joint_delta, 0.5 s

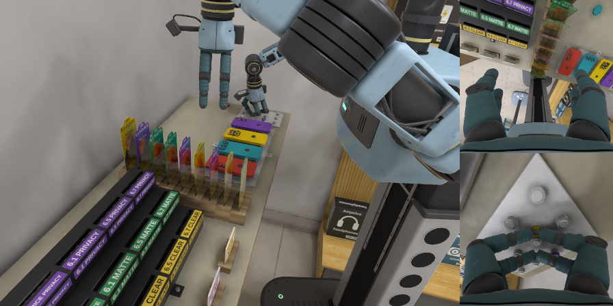R joints 48 104 -82 101 -92 65 -120, 263 -574 3, -15 -8 -99, 49 -87 0, 7, tips 19 -12 108, 19 11 108, -19 6 108, -19 -7 108. L joints 122 18 -94 86 -60 98 -20, 427 20 336, 0 0 -100, 0 -100 0, 112, tips 19 66 131, 19 -66 131, -19 -66 131, -19 66 131. Torso joints 671. Base. Camera 417 627 568, -4 -85 -53, -100 1 7

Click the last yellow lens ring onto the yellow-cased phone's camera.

R512529530534508541505493t500505498i500494497m500495497r500505497 L501501500502500500501500 B500500500
